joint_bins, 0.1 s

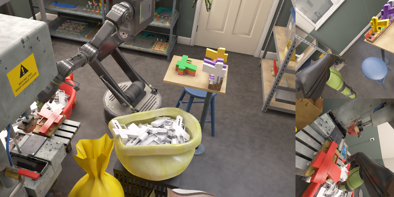R joints -12 61 73 53 -3 -79 9, 31 -883 94, -42 0 -91, 0 -100 0, 40, tips 16 9 124, 15 85 126, 6 44 74, -10 40 66, -22 39 60. L joints 90 89 -60 132 85 -85 42, 364 338 262, 0 0 -100, -100 0 0, 96, tips 15 12 123, 21 -106 124, 4 -106 125, -13 -107 122, -28 -104 102. Torso joints 333. Base. Camera 899 -1493 975, -34 68 -65, 88 48 4

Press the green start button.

127 117 139 157 130 119 126 108 128 128 128 128 128 128 128 128 128 128 128 128 128 128 128 128 128 128 128 128 128 128 255 128 128 128 128 128 128 128 128 128 128 128 128 128 128 128 128 128 128 128
